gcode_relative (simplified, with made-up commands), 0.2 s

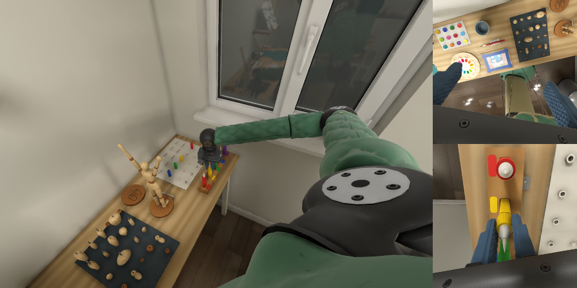R 634 -388 896, 0 0 -100, 75 66 0, 20. L 562 308 1551, 0 0 -100, 0 -100 0, 110. Base. Head -37 43. Camera 127 -50 1651, 58 -43 -69, -60 -80 0

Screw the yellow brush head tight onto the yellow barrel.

T1 G91 G1 X0.4 Y0.1 Z-0.3 A0.0 B0.1 C-24.8 S16.8
